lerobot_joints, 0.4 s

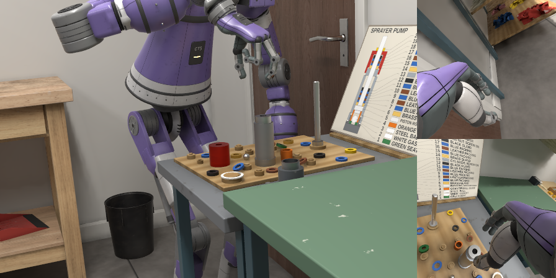R joints 82 61 -53 127 62 -73 42, 470 -160 988, -4 10 -99, 94 33 -1, 52, tips 15 13 125, 23 80 126, 6 80 126, -10 40 66. L joints 17 30 -60 47 -91 -26 152, 197 276 435, 0 0 -100, -100 1 0, 34, tips 15 -22 124, 21 -72 125, 4 -71 126, -12 -72 122. Torso joints 431. Base. Camera 1365 -990 1121, -78 59 -22, 62 78 -7
{"right_j1.pos": 82.0, "right_j2.pos": 61.1, "right_j3.pos": -52.8, "right_j4.pos": 126.5, "right_j5.pos": 62.0, "right_j6.pos": -72.6, "right_j7.pos": 42.4, "right_grip.pos": 54, "right_thumb_x.pos": 15.3, "right_thumb_y.pos": 12.9, "right_thumb_z.pos": 124.6, "right_index_x.pos": 23.3, "right_index_y.pos": 79.7, "right_index_z.pos": 125.6, "right_middle_x.pos": 6.1, "right_middle_y.pos": 79.7, "right_middle_z.pos": 125.6, "right_ring_x.pos": -10.2, "right_ring_y.pos": 40.1, "right_ring_z.pos": 65.9, "left_j1.pos": 17.5, "left_j2.pos": 29.9, "left_j3.pos": -59.7, "left_j4.pos": 47.0, "left_j5.pos": -91.2, "left_j6.pos": -26.0, "left_j7.pos": 151.7, "left_grip.pos": 36, "left_thumb_x.pos": 15.2, "left_thumb_y.pos": -22.3, "left_thumb_z.pos": 124.4, "left_index_x.pos": 21.0, "left_index_y.pos": -71.8, "left_index_z.pos": 125.3, "left_middle_x.pos": 4.1, "left_middle_y.pos": -71.4, "left_middle_z.pos": 125.6, "left_ring_x.pos": -12.4, "left_ring_y.pos": -72.1, "left_ring_z.pos": 121.6, "t1.pos": 430.5, "forward.pos": 0.0, "left.pos": 0.0, "turn_left.pos": 0.0}

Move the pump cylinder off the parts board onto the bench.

{"right_j1.pos": 79.8, "right_j2.pos": 58.5, "right_j3.pos": -56.2, "right_j4.pos": 126.5, "right_j5.pos": 51.6, "right_j6.pos": -74.2, "right_j7.pos": 44.8, "right_grip.pos": 41, "right_thumb_x.pos": 15.5, "right_thumb_y.pos": 19.0, "right_thumb_z.pos": 123.8, "right_index_x.pos": 23.3, "right_index_y.pos": 76.2, "right_index_z.pos": 125.0, "right_middle_x.pos": 6.1, "right_middle_y.pos": 77.0, "right_middle_z.pos": 125.1, "right_ring_x.pos": -10.2, "right_ring_y.pos": 40.1, "right_ring_z.pos": 65.5, "left_j1.pos": 17.5, "left_j2.pos": 29.9, "left_j3.pos": -59.7, "left_j4.pos": 46.9, "left_j5.pos": -91.2, "left_j6.pos": -26.0, "left_j7.pos": 151.8, "left_grip.pos": 36, "left_thumb_x.pos": 14.8, "left_thumb_y.pos": -22.5, "left_thumb_z.pos": 124.9, "left_index_x.pos": 20.9, "left_index_y.pos": -71.2, "left_index_z.pos": 125.4, "left_middle_x.pos": 4.1, "left_middle_y.pos": -71.5, "left_middle_z.pos": 125.6, "left_ring_x.pos": -12.5, "left_ring_y.pos": -72.5, "left_ring_z.pos": 121.7, "t1.pos": 430.5, "forward.pos": -0.1, "left.pos": 0.0, "turn_left.pos": 0.0}
